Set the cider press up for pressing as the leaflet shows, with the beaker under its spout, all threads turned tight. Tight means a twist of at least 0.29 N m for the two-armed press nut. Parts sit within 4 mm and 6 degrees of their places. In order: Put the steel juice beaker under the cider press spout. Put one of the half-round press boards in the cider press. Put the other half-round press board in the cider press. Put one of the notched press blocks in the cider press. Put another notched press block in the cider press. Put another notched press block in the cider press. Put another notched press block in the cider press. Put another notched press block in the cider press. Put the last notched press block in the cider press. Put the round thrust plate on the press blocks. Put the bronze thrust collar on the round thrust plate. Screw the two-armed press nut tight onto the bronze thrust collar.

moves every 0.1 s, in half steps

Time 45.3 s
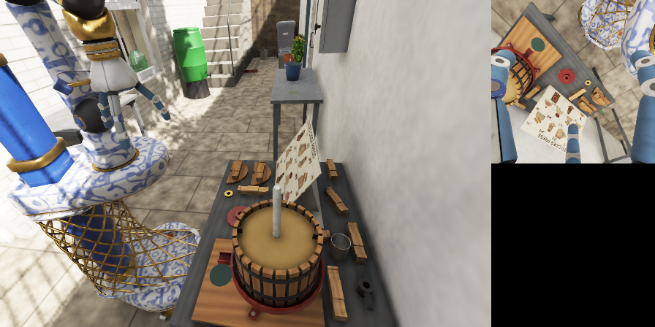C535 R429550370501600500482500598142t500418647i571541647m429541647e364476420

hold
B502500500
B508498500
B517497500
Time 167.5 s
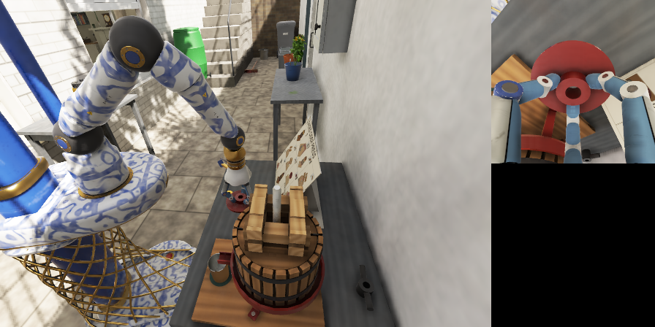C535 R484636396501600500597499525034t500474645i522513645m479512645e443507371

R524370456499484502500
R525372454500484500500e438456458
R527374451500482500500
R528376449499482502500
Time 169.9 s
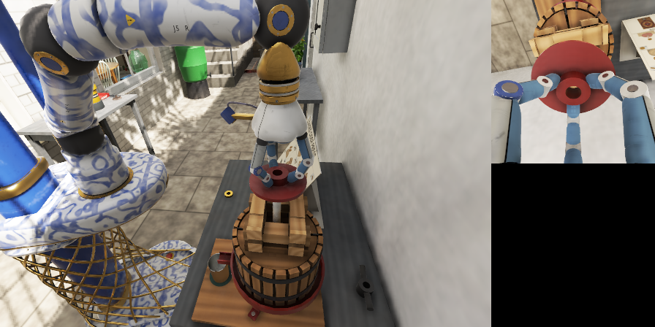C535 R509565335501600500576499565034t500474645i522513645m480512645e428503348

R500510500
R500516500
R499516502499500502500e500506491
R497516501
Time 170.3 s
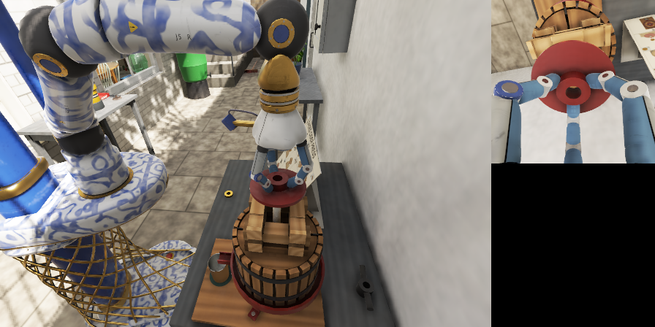C535 R509568335501600500576500565034t500474645i522513645m480512645e428504347

R498520499i481486489m517492492
R500524500
R499528502
R500530500
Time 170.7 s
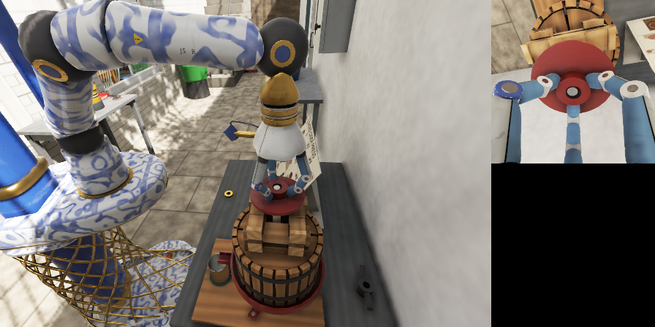C535 R509574335500600500576500564034t500474645i523512645m480512645e428505345

R499528502
R500524500
R499518502
R500512500
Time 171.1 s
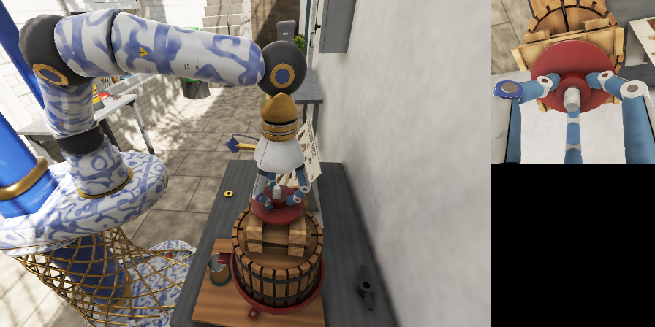C535 R509580335500600500576500564034t500474645i523512645m480512645e428506344

Ri480487488
hold
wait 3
R499500502t500508497i490493495m509496497
Rt500501500i499500500m501500500
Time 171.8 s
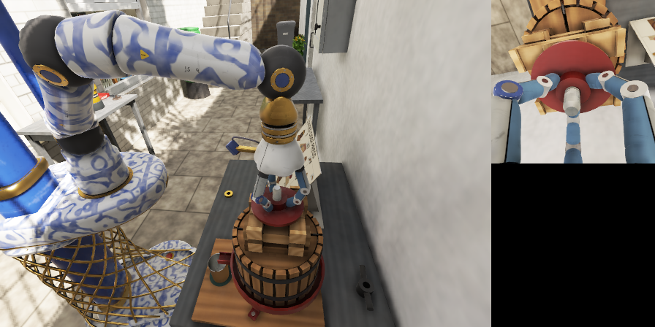C535 R509581335500600500576500564035t500473645i523512645m480512645e428506344

Rt500499500i501500500m499501500
R500498500t500499500i501501500m499501500
R500492500t500498500i501501500m499501500
R500480500t500498500i502501500m498501500
R499466502t500497500i503501500m497502500
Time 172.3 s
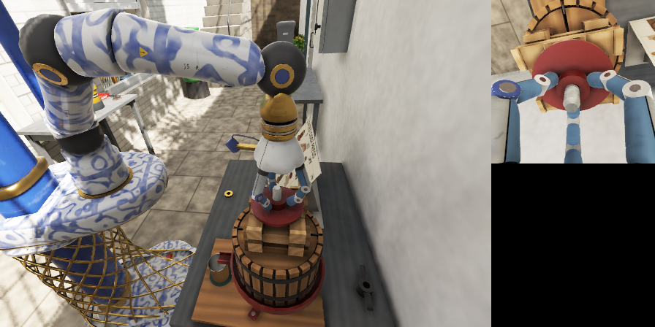C535 R509579335500600500576500564040t500470646i525514645m478513645e428506345

R499454502i502501500m497502500
R496448513t500498500i502502501m495502501
R489446530t500498500i502502501m496502501
R480458553t500497500i503502501m495502501
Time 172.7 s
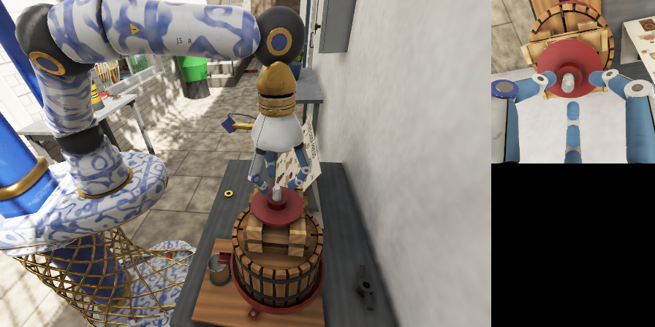C535 R508569338500600500576500564047t500468646i527515646m473515646e426502348

R474474574i503502501
R467500589e468464524
R460526598i501501500m499501500
R457550599m499501500
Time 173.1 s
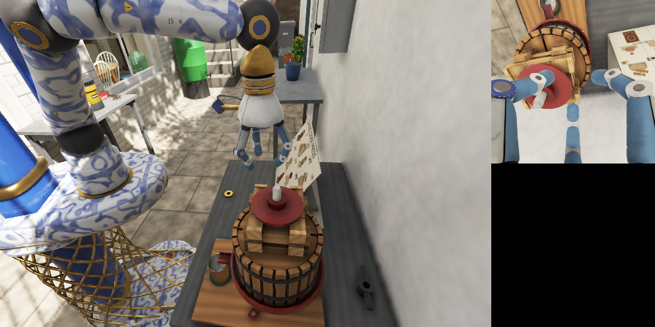C535 R501568356501600499576500564053t500465646i530517647m470517646e420494354

R458566597
R459578591
R461584586
R461586583
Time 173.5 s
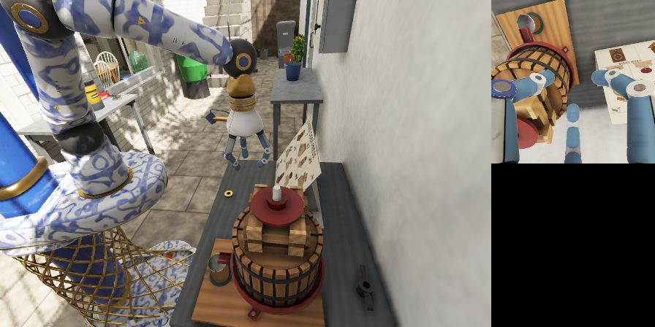C535 R492584376500600499577500564054t500465646i530517646m470517646e419490360

R462588581503500499500
R462590580e530514515
R465590579e538520517
R465592579
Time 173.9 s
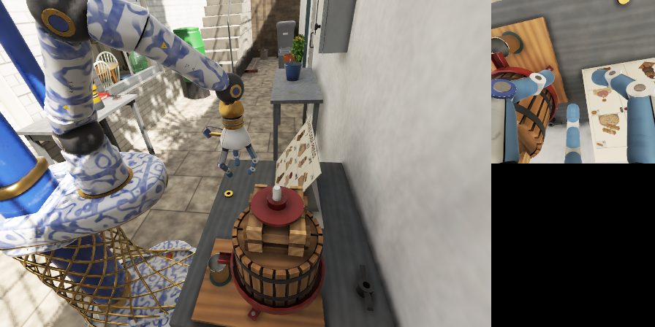C535 R484604394500600500577500564054t500465646i530517646m470517646e425493364

R463592578
R463590578501500498500
R465590579
R465592579
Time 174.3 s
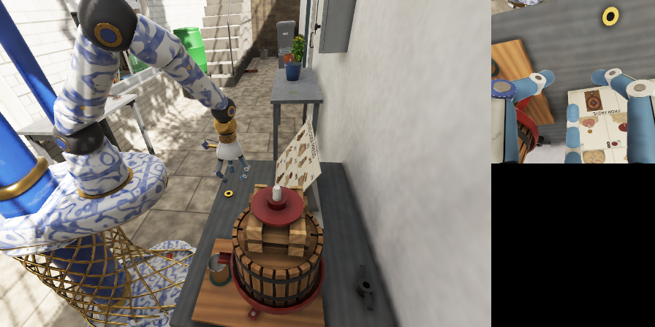C535 R477624411500600500577500564054t500465646i530517646m470518646e437499375

R467592580503498499500
R468594578
R469596576
R472594564e537562588
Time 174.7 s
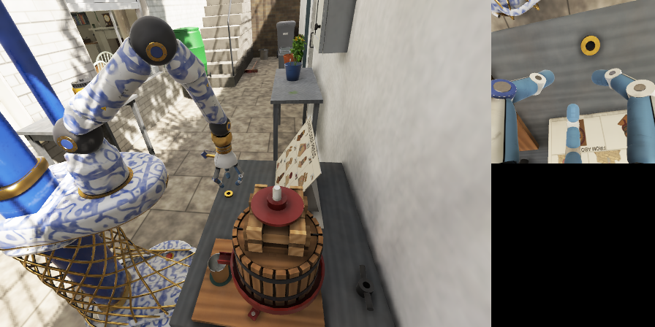C535 R469645427500600500576500564054t500465646i530517646m470518646e447511393

R479586552
R487574536
R493558519
R498536508
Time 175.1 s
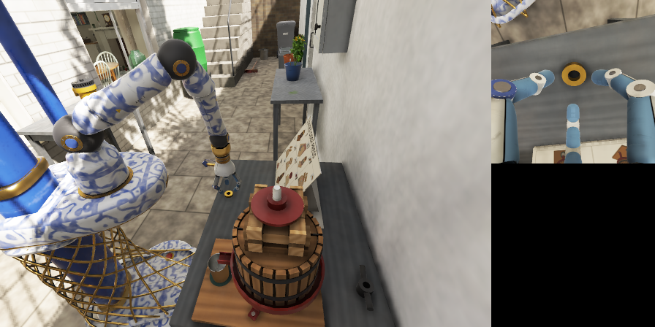C535 R466662436500600500576500564054t500465646i530517646m470518646e452523407

R499514502
R500502500
hold
hold
hold
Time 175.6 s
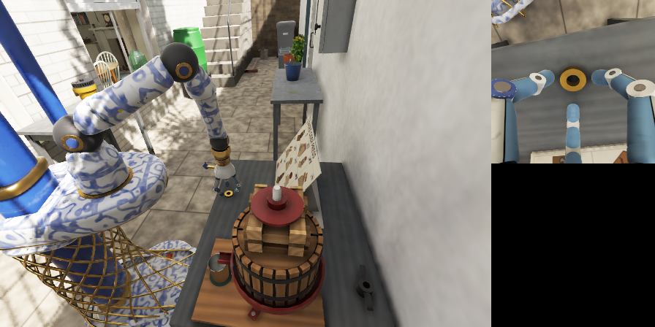C535 R466664436501600500576499565054t500465646i530517646m470518646e452524408

R500500500
hold
hold
R500500500
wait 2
R500502500
R500506500500502500500
R500510500
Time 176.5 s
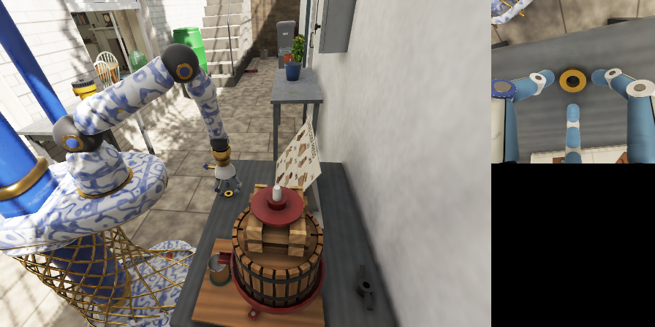C535 R466665436501600500577499564054t500465646i530517646m470518646e453525409

R500512500500502500500
R499512502
R499512502
R502510501
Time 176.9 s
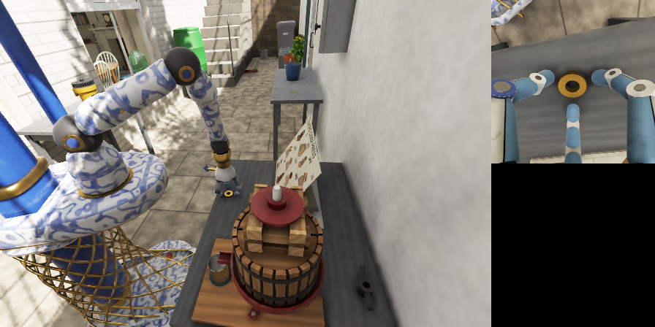C535 R466667436500600500577499563054t500465646i530517646m470518646e453527410

R503510499
R500510500
R498510499
R500510500
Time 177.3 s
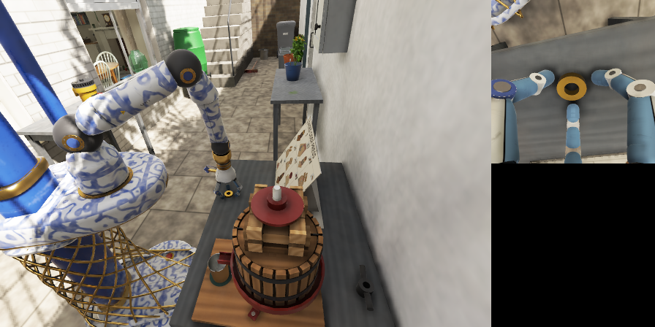C535 R466669436501600501577499563053t500465646i530517646m470518646e453529411

R500498500t500500501
hold
Ri501500501
hold
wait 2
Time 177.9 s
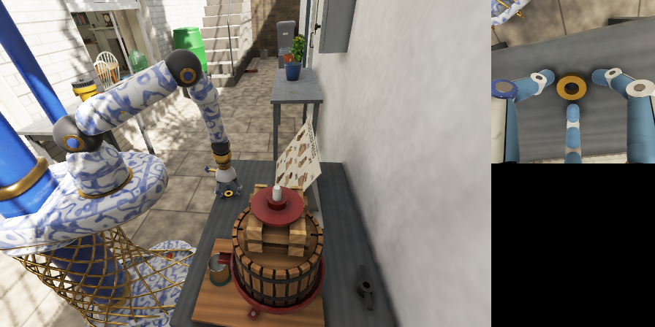C535 R466669436501600500577499563054t500465647i530517647m469518646e453528411

R498502499
Rt500504500i497499500m502499501
Rt500509500i492496500m507496500
Rt500512500i489493500m510494500
R501504498t500502499i498498499m503498499
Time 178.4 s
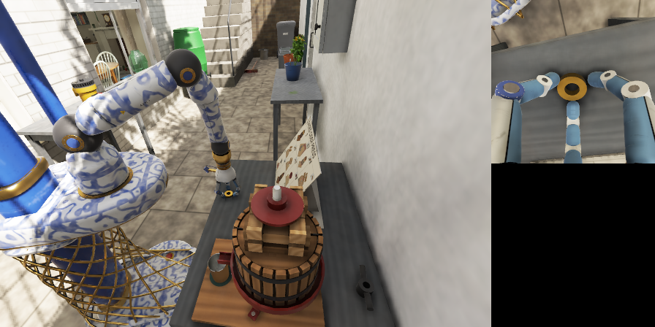C535 R466669436501600500577499563038t500474647i523514647m476514647e453528411

Rt500506498i494496498m507496498
Rt500510497i489494496m511494496
Rt500512497i487492495m514492495
R502500501m511493496
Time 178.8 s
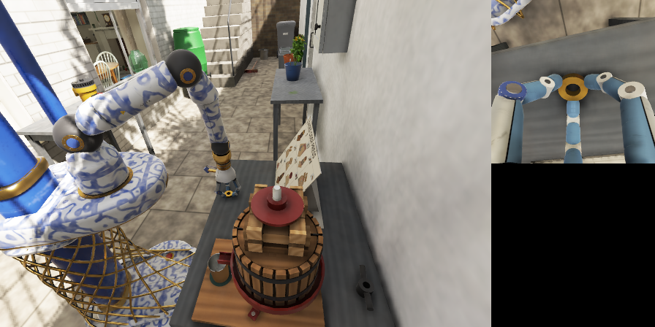C535 R466669436500600500577500563031t500476646i520512646m480512646e454529411

hold
hold
hold
R502478496
R504450488
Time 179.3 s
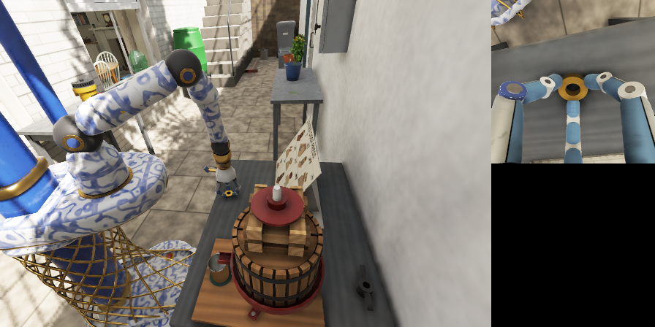C535 R466667436500600500577500563031t500476646i520512646m480512646e453527410

R510424471500494500500
R518406455500486500500
R525398441500480500500
R527398433499478502500
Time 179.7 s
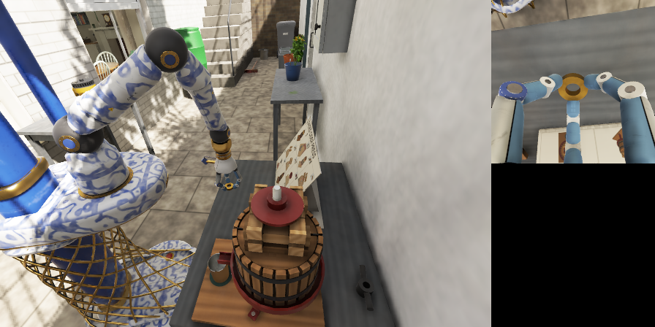C535 R470649427501600501572499570031t500476646i520512646m480512646e449513394

R530400428499478502500e462448392
R532402427499476502500e454452399
R531402424497474501500e448456411
R530402426497474501500e444460420
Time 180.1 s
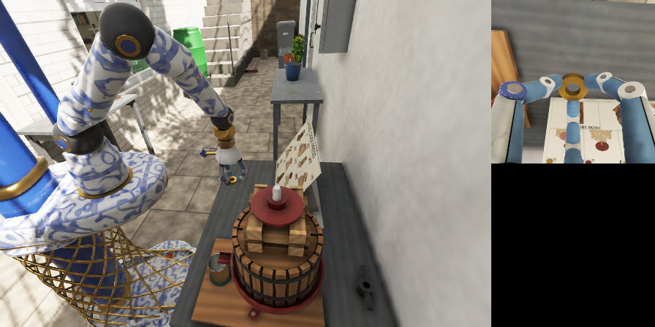C535 R476627412501600500558499581031t500476646i520512646m480512646e439502373

R530402426499472502500
R532402427499470502500
R532402427499470502500
R531400428500470500500
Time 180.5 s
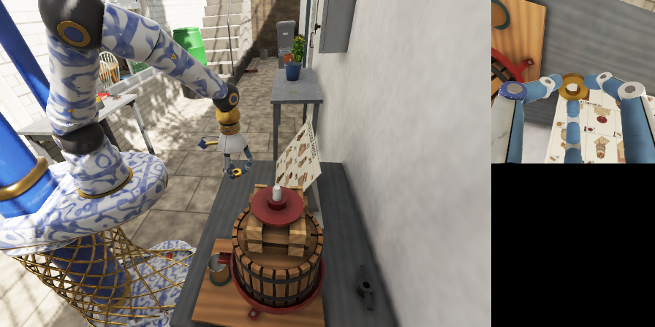C535 R483606396501600500540500592031t500476646i520512646m480512646e427495361

R532400427500470500500
R532402427499470502500e463492466
R533402425499470502500e472500466
R534404423499472502500
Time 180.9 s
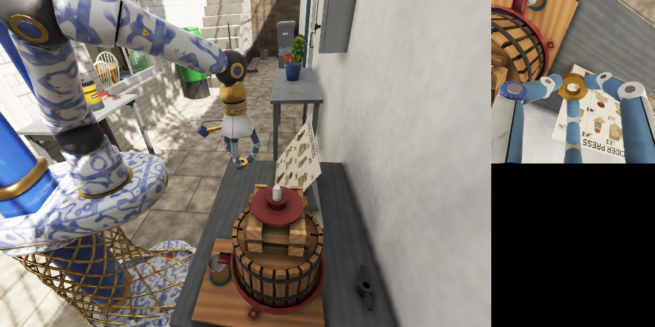C535 R489585381501600501518499598031t500476646i520512646m480512646e418492354

R536408420499472502500
R539412417500474500500
R543420410500476500500
R544430403500476500500
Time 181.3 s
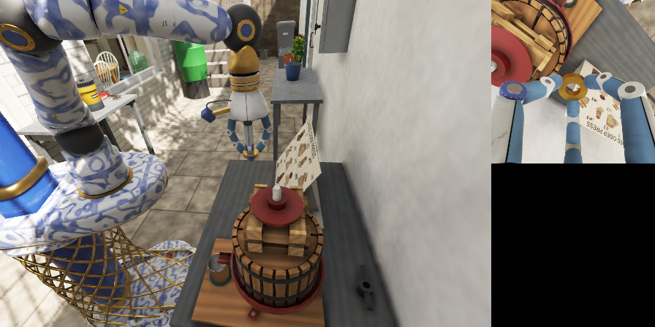C535 R497566363501600501499499600031t500476646i520512646m480512646e417494349

R545452402500478500500
R544474403498482499500
R539502412497486501500e538548472
R531524428498490499500e533546474
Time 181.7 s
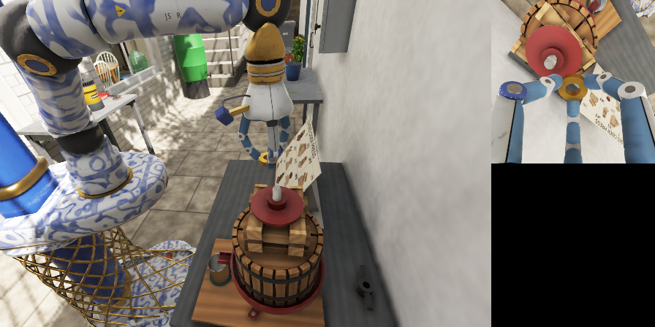C535 R506560343501600501485499599031t500476646i520512646m480512646e424503343

R522538451498494499500t500510496i491493496m509493496e521534481
R511538474
R505526489
hold
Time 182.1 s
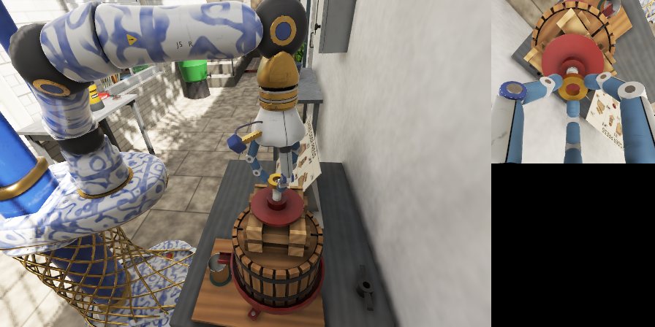C535 R509568335501600500482500598031t500477646i520512646m480512646e427508340

hold
hold
R498502499501500498500
R499504497
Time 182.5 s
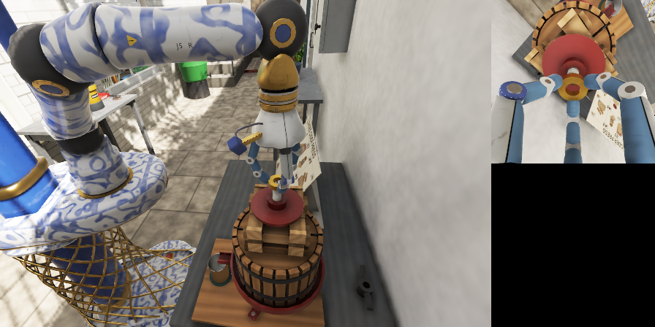C535 R509568335501600500482500598031t500477646i520512646m480512646e426508340

R499506497
R501510498
R498514499
R498516499
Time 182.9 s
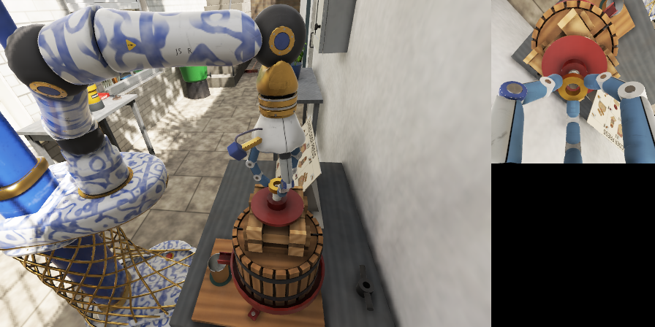C535 R509570335502600500482500598031t500477646i520512646m480512646e426508339

R500520500
R502522501
R500522500
R500518500501500498500
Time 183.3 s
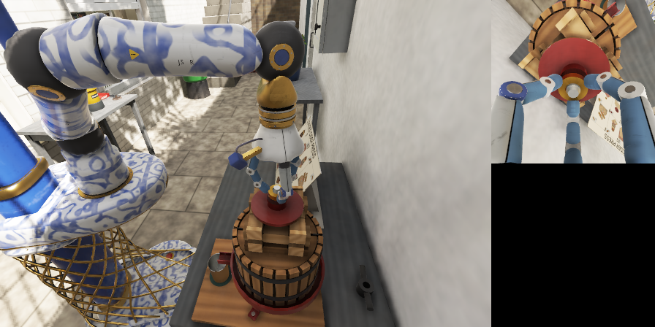C535 R509575335502600500482500598031t500476646i521512646m480512646e426509338

R500514500
R500510500
hold
hold
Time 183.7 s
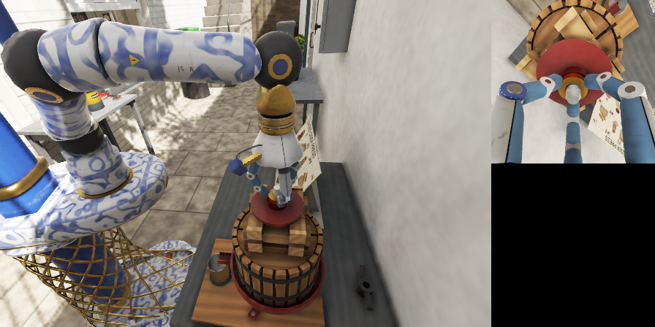C535 R509577335502600501482500598033t500476646i521512646m479512646e426510338

Rt500508497i493495497m507494497
Rt500503499i498498499m502498499
Rt500499500i501500500m499500500
Rt500499500i501501500m499501500
Rt500498500i502501500m498501500
Rt500498500i502501500m498501500
Rt500498500
Rt500498500
Rt500497500i502501500m498501500
